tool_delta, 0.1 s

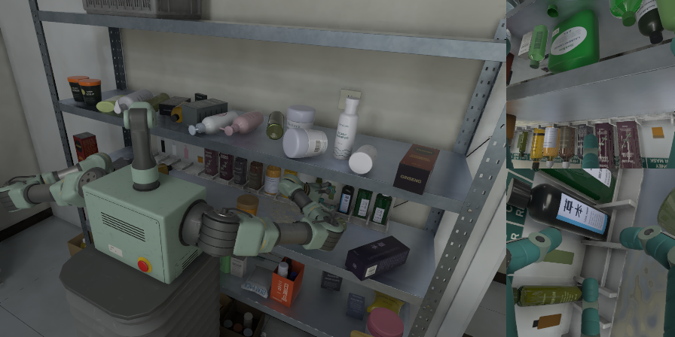R 364 686 1134, 81 46 38, -38 89 -25, 60, tips 0 -38 147, 33 19 146, -33 19 147. L -472 740 1154, 43 85 30, -85 27 46, 142, tips 0 82 147, 71 -41 147, -71 -41 147. Base. Camera 1766, 2 44 90, 100 -5 0

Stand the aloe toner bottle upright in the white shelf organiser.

R510510490486506535501t500500500i500501500m500501500 L500500500 B500500500
